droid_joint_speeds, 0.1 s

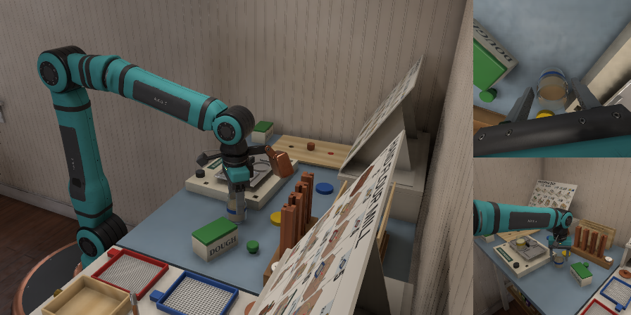R joints 19 -5 110 0 75 -40, 567 -177 54, 0 0 -100, -36 93 0, 69. Base. Camera 674 -1053 616, -10 89 -44, 99 11 -2

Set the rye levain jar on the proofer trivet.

[0.00, 0.00, 0.03, 0.00, -0.03, 0.00, 0.37, 0.000, 0.000, 0.00]
